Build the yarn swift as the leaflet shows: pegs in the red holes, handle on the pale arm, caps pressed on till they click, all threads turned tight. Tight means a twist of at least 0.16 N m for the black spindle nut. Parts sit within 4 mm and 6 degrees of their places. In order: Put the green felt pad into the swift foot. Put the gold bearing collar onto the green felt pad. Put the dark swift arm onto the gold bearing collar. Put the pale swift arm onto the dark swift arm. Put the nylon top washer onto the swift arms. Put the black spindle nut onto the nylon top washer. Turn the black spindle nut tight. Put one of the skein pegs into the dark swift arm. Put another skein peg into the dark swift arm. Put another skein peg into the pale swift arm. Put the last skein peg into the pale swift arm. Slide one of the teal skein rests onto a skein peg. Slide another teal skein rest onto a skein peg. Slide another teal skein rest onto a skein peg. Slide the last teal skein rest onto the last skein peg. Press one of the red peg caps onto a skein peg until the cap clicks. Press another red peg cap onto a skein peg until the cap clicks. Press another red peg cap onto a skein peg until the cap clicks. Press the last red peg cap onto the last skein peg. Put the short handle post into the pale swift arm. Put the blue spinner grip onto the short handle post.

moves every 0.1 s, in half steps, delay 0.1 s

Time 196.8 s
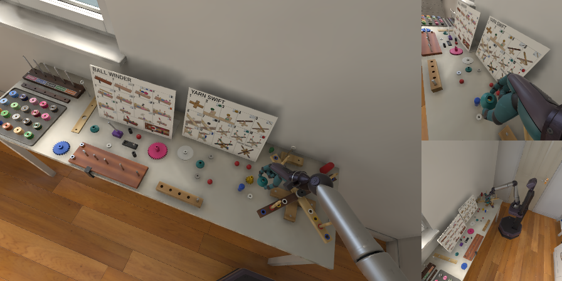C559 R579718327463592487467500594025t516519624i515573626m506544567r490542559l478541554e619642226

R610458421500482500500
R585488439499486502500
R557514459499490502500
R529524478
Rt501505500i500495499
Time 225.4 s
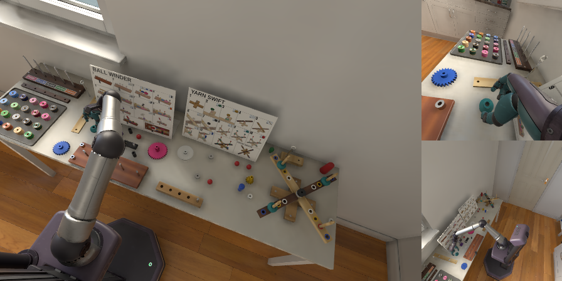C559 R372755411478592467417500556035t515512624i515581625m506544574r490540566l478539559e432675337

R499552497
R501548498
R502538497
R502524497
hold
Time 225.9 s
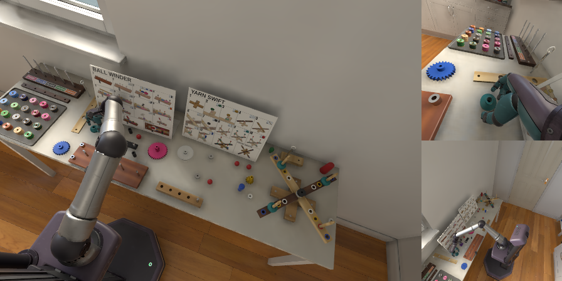C559 R372765411478592467417501556035t515512624i515581625m506544574r490540566l478539559e433680339

hold
Rt500505500i500495500
hold
hold
Rt499505500i500495500
Ri500495500
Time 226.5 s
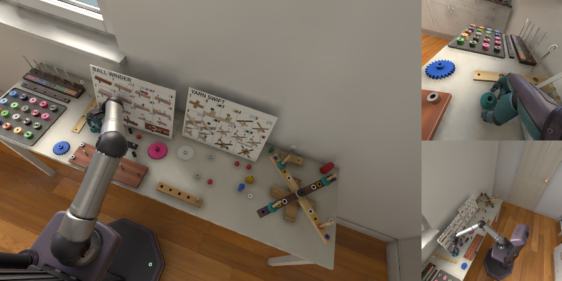C559 R372766411478592468417500556032t516515624i515579625m506544574r490540566l478539559e433680339

Rt499504500i500495500
Rt499504500i500495500
Rt499505500i500495500
Ri500494500
Rt499505500
Rt499502499i500497499
R500504496t499506499i500493499m500500498r500500498l501501499
Rm500500497r500500497l501501498
Ri500493499m500500497l501501497
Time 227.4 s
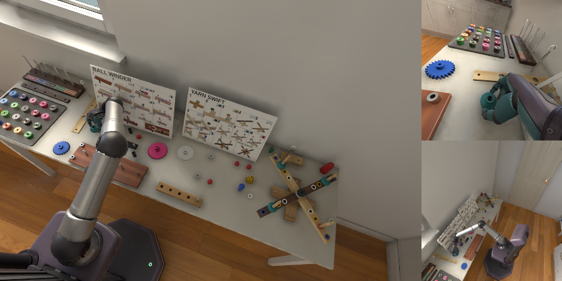C559 R372766411478592468417500556026t516518624i515574626m506544574r490540566l478539559e433681339

Rt500506499m500500497r500500497
Rm500500497r500500497l500500498
hold
Rm500500497r500501498l500501498
hold
R502502497
R502492497r500501498l500500499
R502480497
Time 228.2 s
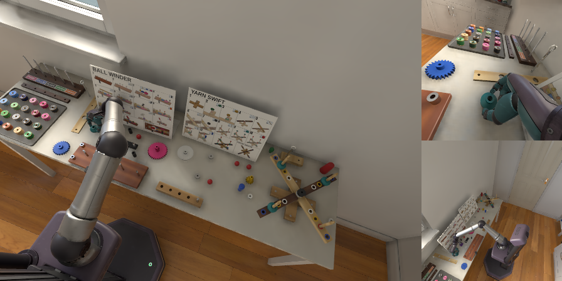C559 R372766411478592468417500556025t516519624i515574625m506544567r490541560l479541554e433680339

R502452497
R501424498t500505500i501495500
R501394498r500500501l501500501
R501374498i501495499m500500501
R501360498
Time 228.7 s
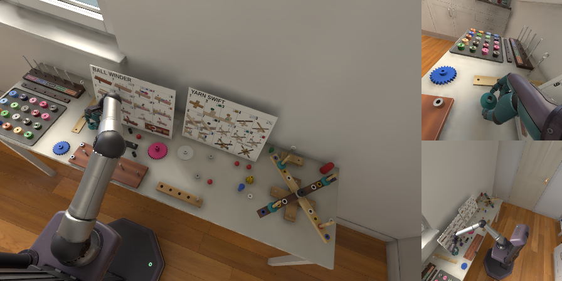C559 R372756411478592468417500556025t516519625i515574626m506544567r490542559l478540553e432676337

R501358498
R500374496
R500396496
R500432496
R501464498
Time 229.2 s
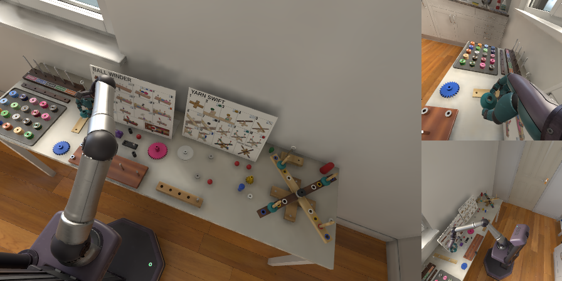C559 R372730411478592468417500556025t516518625i515574625m506544568r490542560l479541554e429666331

hold
hold
hold
hold
B500497500
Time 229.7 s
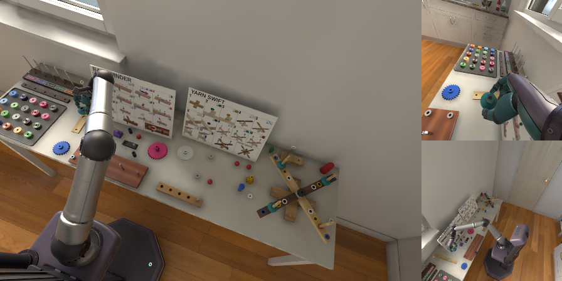C559 R372726411478592467417500556025t516518625i515574625m506544568r490542560l479541554e428665330

B500493500
B500487500
B500482500
B500477500
B500472500
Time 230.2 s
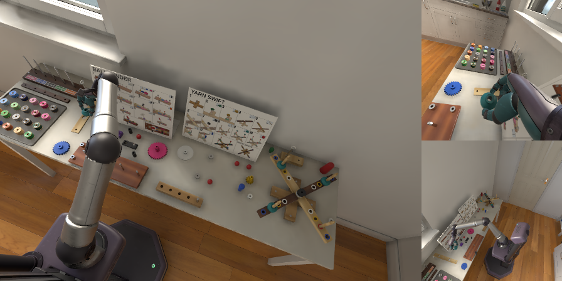C559 R378726409478592467417500556025t516518625i515574625m506544568r490542560l479541554e433665328

B500467500
B500462500
B500458500
B500453500
B500449500
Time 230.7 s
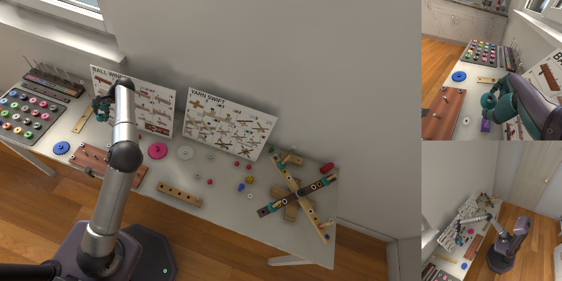C559 R397726402478592467417500556025t516518625i515574625m506544568r490542560l479541554e451665322

B499446500
B499443500
B500439500
B500436500
B500434500
